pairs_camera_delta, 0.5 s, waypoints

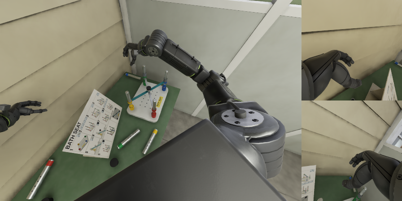R -116 -216 526, -46 44 77, -51 -84 17, 49, tips 12 9 104, 20 70 106, 5 69 105, -8 34 55, -18 33 50. L -549 33 502, 38 -3 92, 82 47 -32, 49, tips 13 -8 105, 20 -70 105, 6 -70 105, -9 -33 55, -18 -33 50. Base. Camera 834, 0 -57 -82

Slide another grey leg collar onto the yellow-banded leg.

R: position x=+0 y=+77 z=+112 thumb thumb_x=+0 thumb_y=+0 thumb_z=+0 index index_x=+0 index_y=-1 index_z=+0 middle middle_x=+0 middle_y=+0 middle_z=+0 ring ring_x=+0 ring_y=+0 ring_z=+0 little little_x=+0 little_y=+0 little_z=+0 | L: position x=+0 y=+77 z=+111 thumb thumb_x=+0 thumb_y=+0 thumb_z=+0 index index_x=+0 index_y=+0 index_z=+0 ring ring_x=+0 ring_y=+0 ring_z=+0 little little_x=+0 little_y=-1 little_z=-1 | base forward=+0 left=+0 turn_left=+0.0
